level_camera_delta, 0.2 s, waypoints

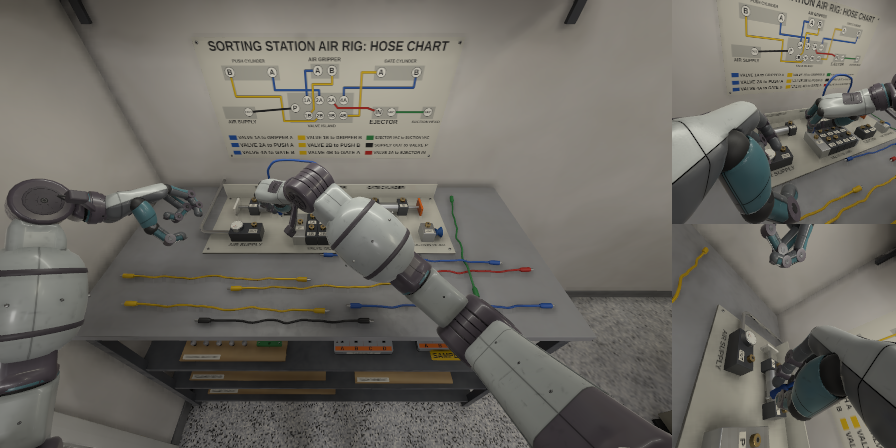R -167 527 595, 0 88 48, -89 -22 40, 0, tips 20 49 152, 35 72 156, 8 60 152. L -355 464 459, 63 78 -6, -17 6 -98, 35, tips 24 -20 140, 23 -97 141, 8 -54 93. Base. Head 0 45. Camera 664, 0 71 71, 100 0 0

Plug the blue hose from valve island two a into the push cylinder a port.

R501498508494518504500t504521492i496485495m499494496 L472522482501493517501t500500500i500499500m501500500 B500500500
